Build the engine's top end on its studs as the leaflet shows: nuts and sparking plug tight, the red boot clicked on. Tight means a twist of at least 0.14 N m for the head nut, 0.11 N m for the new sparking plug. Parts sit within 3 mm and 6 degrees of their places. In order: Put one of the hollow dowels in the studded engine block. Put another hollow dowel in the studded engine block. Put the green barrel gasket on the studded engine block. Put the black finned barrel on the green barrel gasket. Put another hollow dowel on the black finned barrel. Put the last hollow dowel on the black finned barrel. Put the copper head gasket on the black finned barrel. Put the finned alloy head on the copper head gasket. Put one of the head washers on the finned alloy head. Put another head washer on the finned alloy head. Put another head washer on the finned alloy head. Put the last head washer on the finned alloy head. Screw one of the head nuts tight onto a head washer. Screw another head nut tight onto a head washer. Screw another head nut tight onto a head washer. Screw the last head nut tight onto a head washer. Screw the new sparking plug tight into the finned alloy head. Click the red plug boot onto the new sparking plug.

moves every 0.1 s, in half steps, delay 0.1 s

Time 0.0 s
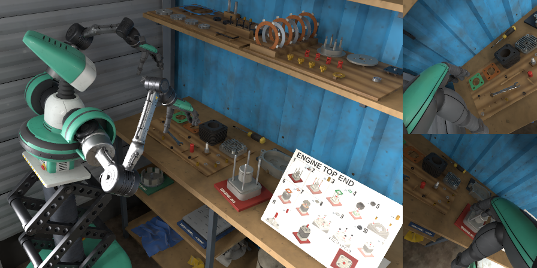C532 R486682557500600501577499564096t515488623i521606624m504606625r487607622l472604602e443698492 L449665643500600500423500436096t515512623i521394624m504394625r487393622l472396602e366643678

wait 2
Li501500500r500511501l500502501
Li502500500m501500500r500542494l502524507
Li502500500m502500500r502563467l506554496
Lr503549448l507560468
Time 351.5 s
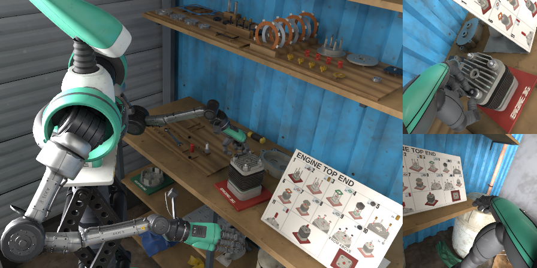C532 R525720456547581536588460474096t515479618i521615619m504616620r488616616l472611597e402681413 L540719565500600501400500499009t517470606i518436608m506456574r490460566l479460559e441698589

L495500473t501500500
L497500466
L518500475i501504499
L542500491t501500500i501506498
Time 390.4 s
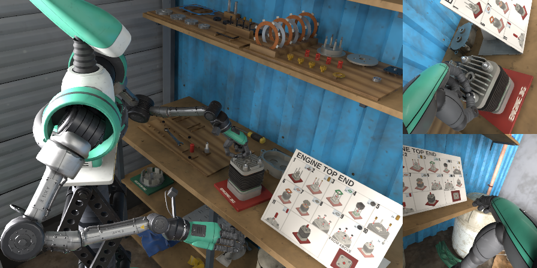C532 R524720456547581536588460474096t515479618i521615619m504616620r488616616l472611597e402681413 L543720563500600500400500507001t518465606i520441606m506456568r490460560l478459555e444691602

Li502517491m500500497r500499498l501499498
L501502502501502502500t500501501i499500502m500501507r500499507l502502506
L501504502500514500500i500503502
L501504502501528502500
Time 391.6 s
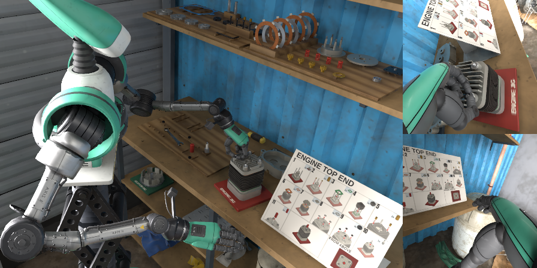C532 R524720456547581536588460474096t515479618i521615619m504616620r488616616l472611597e402681413 L543720562500600501411500546000t518464606i519444608m507457573r491460565l479461559e446687607

Lt501486492i503513491m500500497r500500497l501500498
Lt502480488i504517488r500500497
L504504507500510500500i504516489m499500497r500500497l501500498
L504504507498524501500m499500497r500500497l501500498
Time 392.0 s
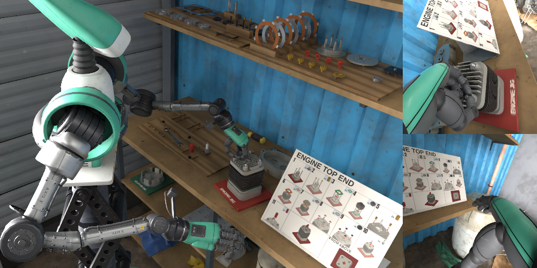C532 R524720455547581536588460474096t515479618i521615619m504616620r488616616l472611597e402681413 L542720561500600501412500547000t518465605i519446607m507455572r491460563l478461557e446687607

L502504506500534503500m499500497l501500498
L502502506501536502500m499500497r499500497l501499498
L502504506500538500500i504517488m499500497r499500497l501499498
L502502506500538500500t501480489l500499498
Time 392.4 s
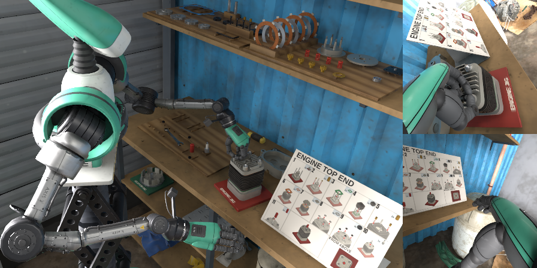C532 R524720456547581536588460474096t515479618i521615619m504616620r488616616l472611597e402681413 L542720561500600501425499566000t519463605i519446607m507453571r490461560l478460555e448685608

L504502507500528500500m499500497r500499498l500499498
Lr500499498l500499498
L508502512t501485492i502512493m500500497l501499498
Lt503487494i503514492m500500498r500499499
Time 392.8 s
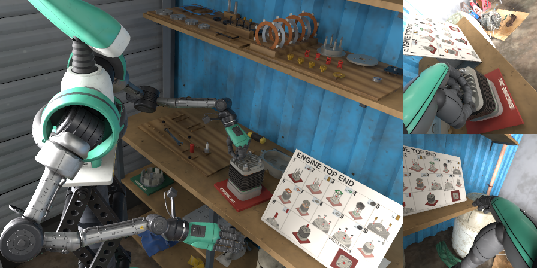C532 R524719455547580536588460474096t515479618i521615619m504616620r488616616l472611597e402681413 L541720560501600501436500577000t517456601i520451604m507453567r490460557l477459552e450683608

Lt504487493i503514491m500501498
Lt506486493i503514490m500501498r499498499
L510506518500504503500t505502504i499497502m499502499r499498501l501501501
L505508509500518503500m499503502r499499503l501501503
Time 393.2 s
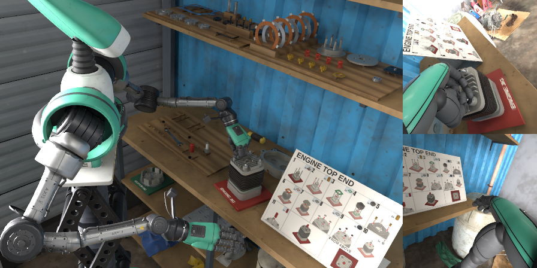C532 R524720455547581536588460474096t515479618i521615619m504616620r488616616l472611597e402681413 L542720561500600501437500578000t508452599i521455604m507453565r491459557l477458551e451683608

L504508507501518502500t510499504i500499500m499503503r499500504l501502503
hold
Lt510501505i499498501m499501503l502501501
L504502502t510504506i499495502m500501503r500500502l502500502
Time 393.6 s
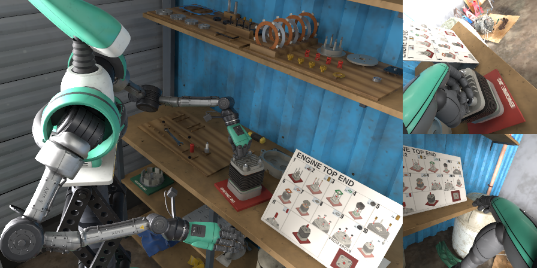C532 R524719456547580536588460474096t515479618i521615619m504616620r488616616l472611597e402681413 L542720561500600501444499583000t508452600i520455605m506455567r490459560l477460555e452682608

L504502502500500500500t510505506i499494502m500501505r500500503l502500503
Lm499500505r500500503l501500503
L503504503m499500505r500501503
Lm499500505l501500502
